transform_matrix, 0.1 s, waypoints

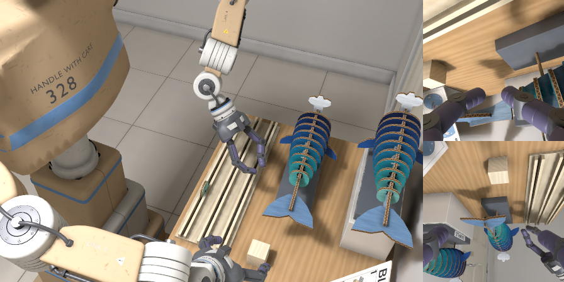R 543 -160 209, 11 74 -67, -99 15 0, 89, tips 0 -53 146, 0 53 146. L 473 133 124, 67 -22 -71, 37 93 6, 15, tips 0 16 146, 0 -15 146. Base. Camera 678 -601 1007, -28 63 -73, 91 41 0
right matrix: -0.105 -0.988 0.110 0.543 -0.659 0.152 0.736 -0.160 -0.744 0.005 -0.668 0.209; gripper: 0.089; thumb: 0.000 -0.053 0.146; index: 0.000 0.053 0.146
left matrix: -0.649 0.367 0.666 0.473 0.300 0.928 -0.219 0.133 -0.699 0.058 -0.713 0.124; gripper: 0.015; thumb: 0.000 0.016 0.146; index: 0.000 -0.015 0.146
base: 0.000 0.000 0.000

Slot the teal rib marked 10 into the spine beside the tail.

right matrix: -0.107 -0.988 0.110 0.543 -0.661 0.153 0.734 -0.161 -0.742 0.005 -0.670 0.208; thumb: 0.000 -0.054 0.146
left matrix: -0.568 0.570 0.593 0.449 0.432 0.820 -0.375 0.131 -0.700 0.043 -0.712 0.114; gripper: 0.014; thumb: 0.000 0.015 0.146; index: 0.000 -0.016 0.146
